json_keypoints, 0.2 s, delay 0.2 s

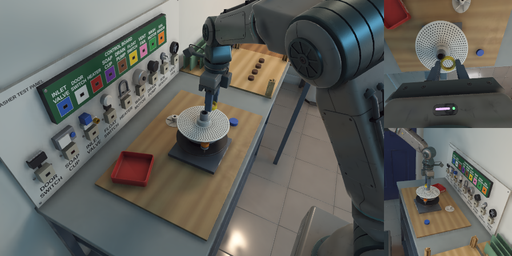R 536 -207 1047, 0 0 -100, 11 -99 0, 37. Base. Camera 275 358 1527, 36 -63 -69, -85 -53 4
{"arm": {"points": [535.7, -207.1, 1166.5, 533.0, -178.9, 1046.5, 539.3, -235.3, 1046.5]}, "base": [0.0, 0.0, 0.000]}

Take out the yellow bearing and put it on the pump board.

{"arm": {"points": [496.7, -283.4, 1124.5, 496.1, -273.5, 1004.5, 498.3, -293.4, 1004.5]}}
